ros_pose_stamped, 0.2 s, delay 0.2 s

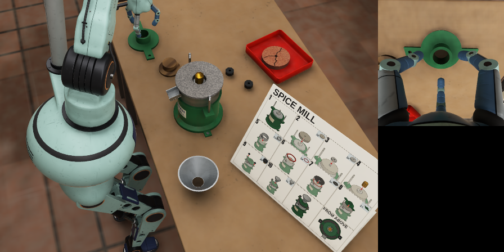R 219 398 78, 0 0 -100, 50 86 0, 78, tips 0 -47 146, 40 23 147, -41 23 146. Base. Camera -63 -894 1275, 20 54 -82, 94 -34 0
pose: {position: {x: 0.2188, y: 0.3985, z: 0.0780}, orientation: {x: 0.261, y: 0.965, z: -0.001, w: 0.002}}
gripper: {position: 0.0777}
thumb: {thumb_x: 0.0000, thumb_y: -0.0473, thumb_z: 0.1462}
index: {index_x: 0.0404, index_y: 0.0231, index_z: 0.1468}
middle: {middle_x: -0.0405, middle_y: 0.0234, middle_z: 0.1464}
base: {forward: 0.0000, left: 0.0000, turn_left: 0.000}

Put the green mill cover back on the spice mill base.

pose: {position: {x: 0.2184, y: 0.3982, z: 0.0733}, orientation: {x: 0.261, y: 0.965, z: 0.001, w: 0.002}}
gripper: {position: 0.0778}
thumb: {thumb_x: 0.0000, thumb_y: -0.0465, thumb_z: 0.1464}
index: {index_x: 0.0409, index_y: 0.0233, index_z: 0.1466}
middle: {middle_x: -0.0411, middle_y: 0.0234, middle_z: 0.1464}
base: {forward: -0.0001, left: 0.0001, turn_left: 0.000}
